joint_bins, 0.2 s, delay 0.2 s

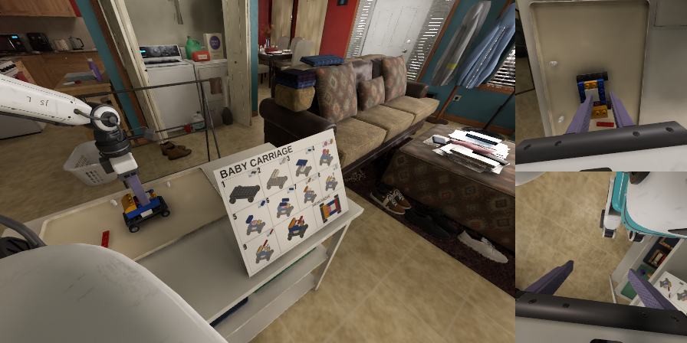R joints 114 52 -70 136 -51 104 -88, 242 -185 285, 0 0 -100, 0 100 0, 128. L joints 11 124 -47 104 -59 55 -29, 270 582 107, 0 0 -100, -25 -97 0, 39. Torso joints 328. Base. Head 35 38. Camera 141 50 529, 65 45 -62, 57 -82 0

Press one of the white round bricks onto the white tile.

128 129 128 128 128 128 128 255 100 114 160 94 131 142 157 77 128 128 128 128 128 128
